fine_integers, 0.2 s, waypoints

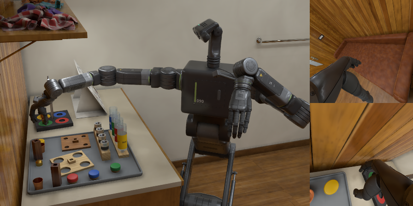R 336 -821 930, -2 0 -100, -14 -99 0, 53, tips 15 12 124, 24 81 125, 6 80 125, -10 40 66, -22 40 59. L 499 148 1135, -1 0 -100, -100 0 1, 96, tips 15 12 123, 21 -106 124, 4 -106 125, -13 -107 122, -28 -104 102. Base. Camera 1610 198 1665, -88 -28 -38, -31 95 1
33599,-82077,93000,-31322,2250,345,5349,1461,1228,12443,2398,8111,12542,586,8042,12516,-992,3999,6624,-2171,3956,5913,49878,14820,113505,22207,-22175,-69,9600,1505,1200,12308,2108,-10565,12424,400,-10619,12530,-1253,-10691,12154,-2813,-10437,10222,0,0,0

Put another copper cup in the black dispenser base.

38250,-78802,94137,-31316,604,-859,5340,1468,1231,12445,2396,8116,12539,584,8048,12512,-993,4000,6634,-2127,3949,5840,49885,14821,113507,22206,-22176,-64,9600,1505,1200,12308,2108,-10565,12424,400,-10619,12530,-1253,-10691,12154,-2813,-10437,10222,3,-4,3
